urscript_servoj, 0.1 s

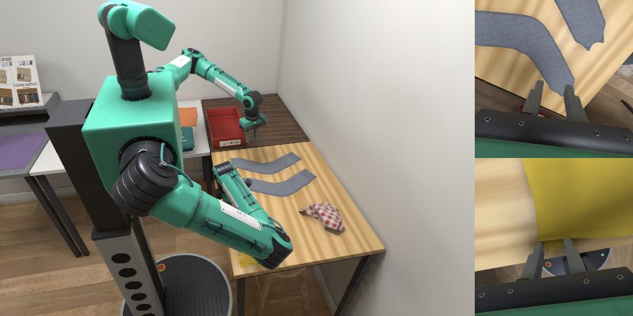R joints 48 7 -100 108 41 -92 106, 304 80 834, 8 -1 -100, -3 -100 1, 32. L joints 81 71 -101 119 77 -75 -21, 463 364 983, 0 1 -100, -95 -32 -1, 33. Torso joints 763. Base. Camera 188 -718 1739, 15 77 -62, 98 -19 -1
servoj([0.8383, 0.1242, -1.7445, 1.8891, 0.7217, -1.6132, 1.8573]) # right
rq_move(180) # right
servoj([1.4178, 1.2373, -1.7662, 2.0799, 1.3454, -1.3039, -0.3631]) # left
rq_move(179) # left
set_torso([0.763])
set_base([0.000, 0.000, 0.0000])

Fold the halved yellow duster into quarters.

servoj([0.8709, 0.1221, -1.6607, 1.7951, 0.8502, -1.5826, 1.7366]) # right
